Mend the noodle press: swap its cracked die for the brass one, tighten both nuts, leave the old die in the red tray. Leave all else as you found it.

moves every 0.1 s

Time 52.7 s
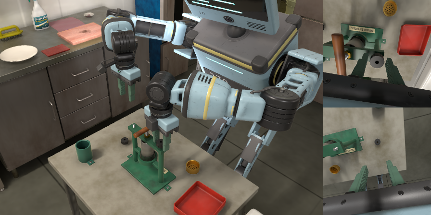C537 R468657475500600500431500572044e452615550 L498667423500600500560500420041e573616405

L500499500500553500500
L500500500500553500500
L500500500500552500500
L500500500500552500500
L500500500500553500500e499502500
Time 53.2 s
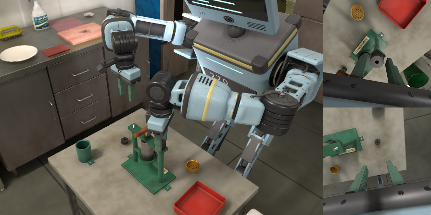C537 R468657475500600500431500572044e452615550 L498666423500600500458500409041e572619404

L500501500500553499500
L500500500500553500500
L500500500500552500500
L500500500500552500500
L500500500500553500500
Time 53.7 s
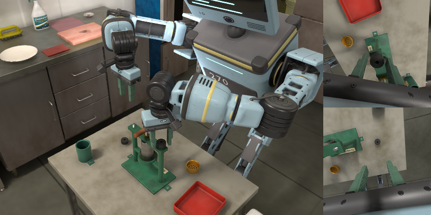C537 R468657475500600500431500572044e452615550 L498666423499600500401499484041e572621404

L500500500500553499500
L500500500500552499500e498500501
L500500501500552500500
L500500500500553500500
L500500500500553500500
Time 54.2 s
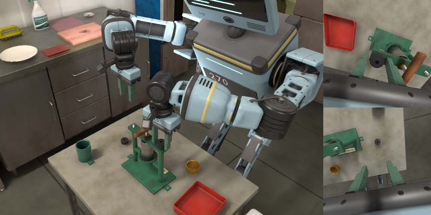C537 R468657475500600500431500572044e452615550 L498666423500600500431500573041e572622404

L500500500500553499500
L500500500500549499500
L500500500500531500500
hold
hold
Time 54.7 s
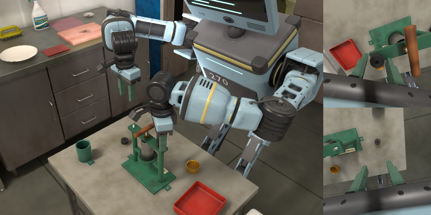C537 R468657475500600500431500572044e452615550 L498666423500600500482500598041e572624404

hold
L500500500500491500460
L500500500500480500500
L500500500500466500500e499495501
L500500500500454500500
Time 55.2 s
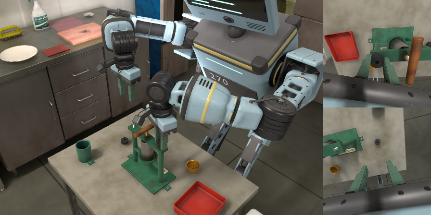C537 R468656475500600500431500572044e452615550 L498666423500600500447500585028e572623404

L500500500500448500500
L500500500500446500500
L500500500500446500500
L500500500500447500500
L500499500500447500500
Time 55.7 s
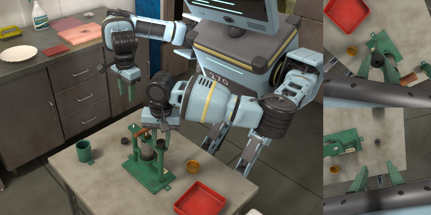C537 R468657475500600500431500572044e452615550 L498666423500600500401500512028e572622404

L500499500500446501500e501492500
L500498500500446501500
L500497500499446500500
L500496500499447500500
L500496500499447500500
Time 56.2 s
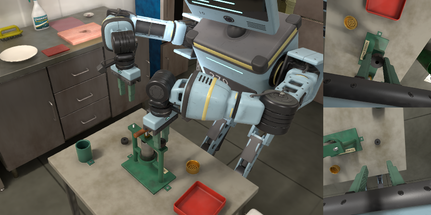C537 R468657475500600500431500572044e452614550 L498665423500600500436500423028e572619405

L500498500500446500500
L500499500500450501500
L500499500500469501500
L500499500500489500500
L500499500500498500500
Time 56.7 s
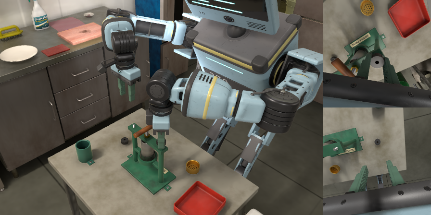C537 R468657475500600500431500572044e452614550 L498665423500600500498500400028e573617405

L500500500
hold
L500498500
L500490500
L502483500500498500500
L514492501500487500500
